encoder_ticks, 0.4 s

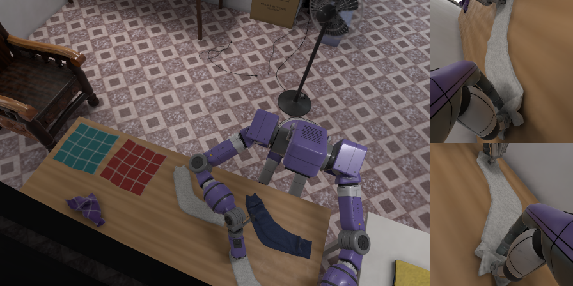R joints 96 44 -71 109 53 -64 32, 547 -80 816, 0 0 -100, 84 54 0, 3, tips 15 34 124, 16 60 125, 6 44 74, -10 40 66. L joints 100 29 -57 50 96 -66 -93, 699 170 813, 41 -2 -91, 4 100 0, 0, tips 16 -39 121, 18 -55 122, 6 -43 65, -10 -41 57. Torso joints 326. Base. Camera 826 -91 2184, -47 -21 -86, -42 91 1
3142,2546,1244,3292,2650,1322,2414,3,15,34,124,16,60,125,6,44,74,-10,40,66,3190,2382,1404,2621,3137,1298,994,0,16,-39,121,18,-55,122,6,-43,65,-10,-41,57,326,0,0,2048

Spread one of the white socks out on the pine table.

3143,2533,1243,3274,2650,1325,2408,0,15,41,125,17,52,126,7,44,74,-10,40,66,3189,2374,1403,2620,3133,1301,1000,0,18,-59,113,20,-37,114,6,-45,63,-10,-43,56,326,0,0,2048
